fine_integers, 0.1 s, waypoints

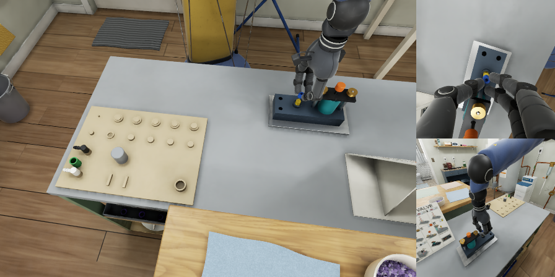R 823 43 116, 0 -1 -100, -98 18 0, 3, tips 0 -14 176, 15 16 178, -15 8 177. Base. Camera 1214 -358 704, -47 11 -88, 26 96 -2
82263,4267,11595,20077,-24013,112,325,0,-1377,17643,1517,1570,17836,-1517,826,17717,0,0,0

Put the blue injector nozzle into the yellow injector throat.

82339,4421,10721,19951,-23874,175,0,0,-1120,17560,1517,1158,17733,-1517,910,17762,2,-7,-8
